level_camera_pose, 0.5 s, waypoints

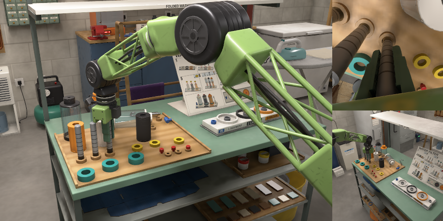R -197 528 1026, 0 100 0, 32 0 95, 19. Base. Camera 592, 0 38 93, 100 0 0
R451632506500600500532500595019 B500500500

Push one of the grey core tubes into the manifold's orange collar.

R482618520500600500553500585000
